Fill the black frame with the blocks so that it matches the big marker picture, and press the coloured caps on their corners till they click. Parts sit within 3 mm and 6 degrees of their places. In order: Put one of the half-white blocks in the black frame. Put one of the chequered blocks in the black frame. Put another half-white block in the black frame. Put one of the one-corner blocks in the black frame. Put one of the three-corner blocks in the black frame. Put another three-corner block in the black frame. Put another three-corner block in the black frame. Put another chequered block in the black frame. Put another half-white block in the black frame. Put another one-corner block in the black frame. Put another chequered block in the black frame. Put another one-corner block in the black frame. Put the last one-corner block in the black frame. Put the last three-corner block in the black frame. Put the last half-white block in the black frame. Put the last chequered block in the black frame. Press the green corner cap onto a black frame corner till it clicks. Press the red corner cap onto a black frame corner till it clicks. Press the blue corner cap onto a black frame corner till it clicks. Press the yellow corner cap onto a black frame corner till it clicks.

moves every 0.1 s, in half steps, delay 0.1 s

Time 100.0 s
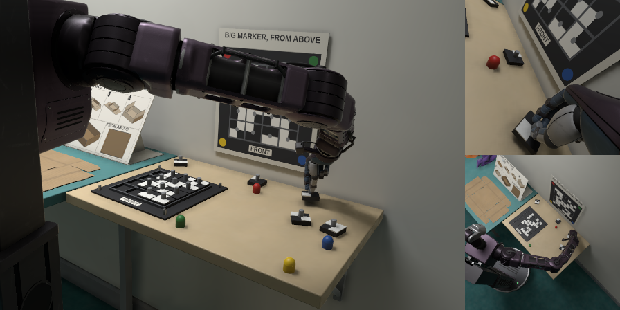C516 R551590493500600501495499600005t513530605i520548606m505548605r492534553l482533547e529523413

R406452520503472503500
R396470521503470503500
R391488522503470505500t501506498i499496499m500497499
R389496522503472505500t501507498r500500499e498502516
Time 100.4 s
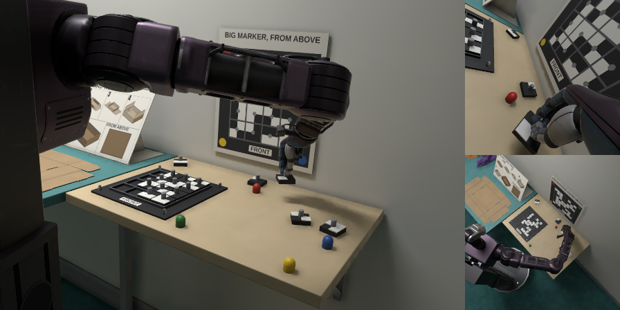C516 R532581497498600502475497597005t512530605i520548606m505548605r492535551l482534546e529519411

R389498522503472505500l500500499e497504528
R389498524503472505500e496504534
R389500524501472504500i500495498e493512537
R391498522501472504500e492512541
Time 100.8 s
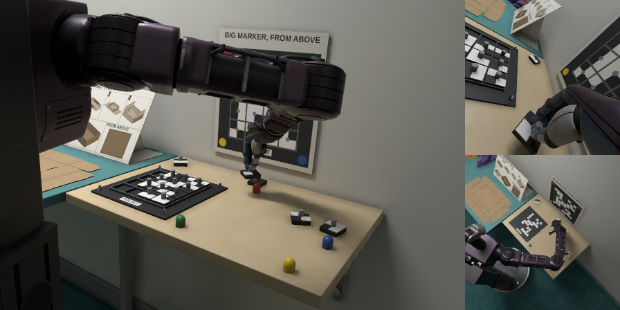C516 R509581502494600503457495590005t512530605i520548606m505548605r492534550l482534545e529520416

R389498522501470504500
R391498522501472504500
R389498522500472506500
R391498522500472506500
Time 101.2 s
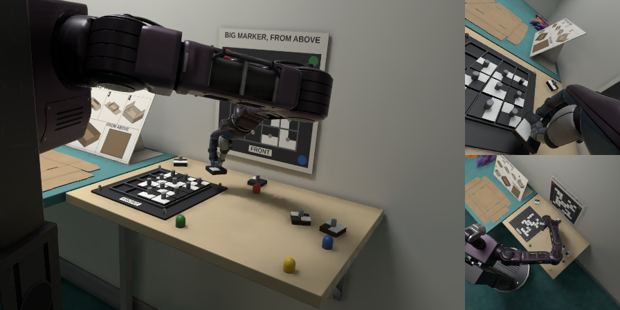C516 R487581507491600502439493579004t512530605i521547606m505548605r492534550l482534545e526523426

R391498522501472504500
R389498524503472505500
R391498522501472504500e463514567
R391500522501472504500e456514569
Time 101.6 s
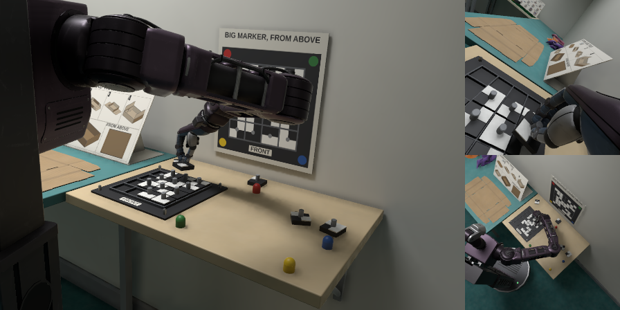C516 R464581511487599501425490565004t512530605i521547605m505548605r492534550l482534545e521527439

R398508522501472504500e450518566
R409522518501474504500
R437530511499482504500
R468528504500490502500
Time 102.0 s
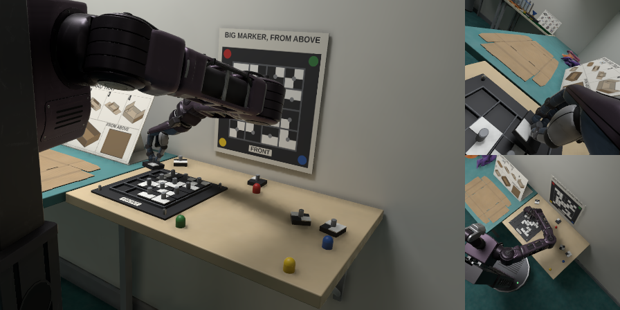C516 R444584516484599497414487549004t512530605i521547606m505548605r492534550l482534545e510531452

R490516500
R496504499502498500500
R498500500
hold
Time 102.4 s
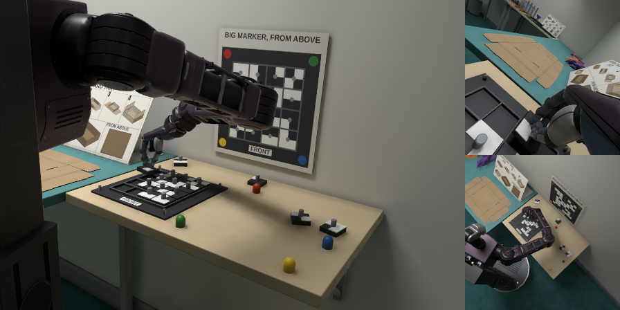C516 R442587516483599497413487547004t512530605i521547606m505548605r492534550l482534545e507534455

hold
hold
hold
R500500498
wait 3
R500510498501498504500
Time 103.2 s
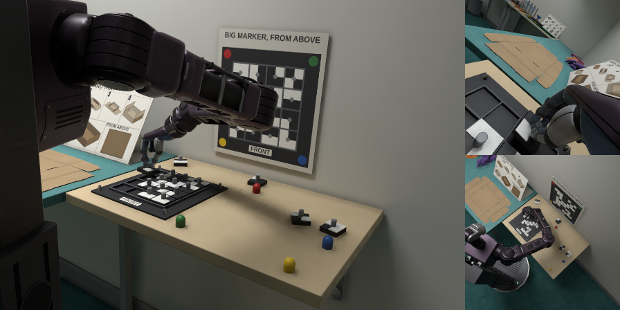C516 R442588516483599497413487547004t512530605i521547606m505548605r492534550l482534545e507535455

R503522497500496508500
R507522498
R508514500
R502508499502500490500
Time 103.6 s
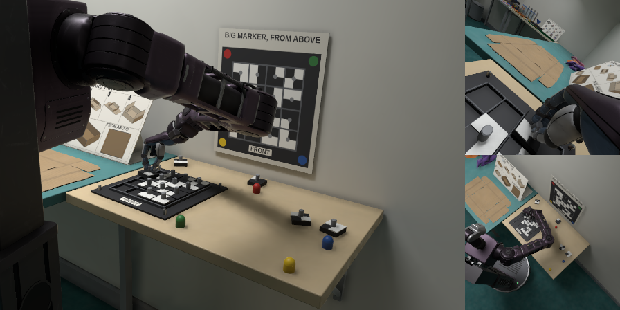C516 R443591516480598497412483545004t512530605i521547606m505548605r492534550l482534545e507538453

R495506497505500481500
R488504497506500477500
R488506497505500479500
R490504498503500486500
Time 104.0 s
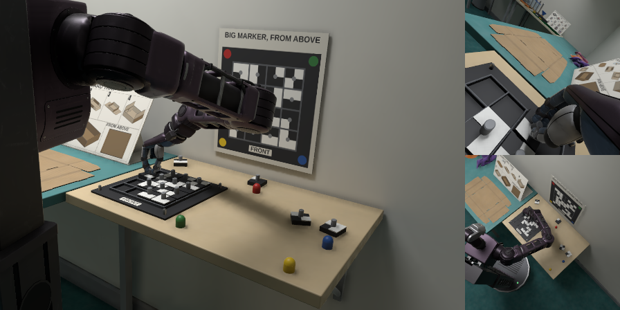C516 R443592516490599499411491545004t512531605i521547606m505548605r492534550l482534545e506536455

hold
hold
hold
R498498500t501503499i499498499m500498499
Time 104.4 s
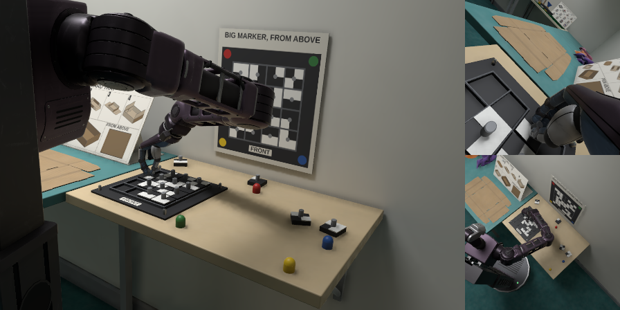C516 R443593515496600501411496545004t512531605i521547606m505548605r492534550l482534545e506534456

R498496500t500501500i500499500m500499500
Rt500498500i500502500m500502500
R500492498t500496500i500504500m500505500
R504478499500502500500t500491500i500511500m500510500r500500501l500500501e508480502
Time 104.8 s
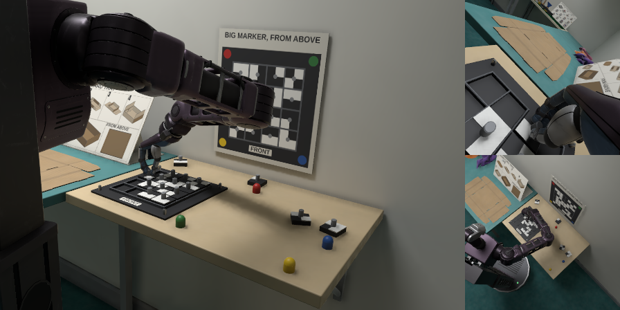C516 R443593516496600501411496545006t512529605i521548606m505549606r492534550l482534545e506534456

R518462501498506500500i499510500m500509500r500500502l501499502e518472494
R553462503499516498500t500495500i499506500m500504500e531474477
R591474508500524498500r500500502l501499502e541478461
R611486509500526498500r500500502
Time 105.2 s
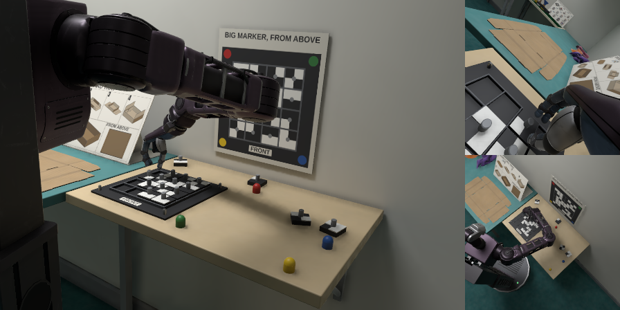C516 R448587516496600500413497549024t512521605i520558606m505558605r492534552l482533547e509530454

R615496510499526498500i500499500l500500501
R615498510499528498500r500500502l500500502
R615498510499528498500
R615498510500528498500
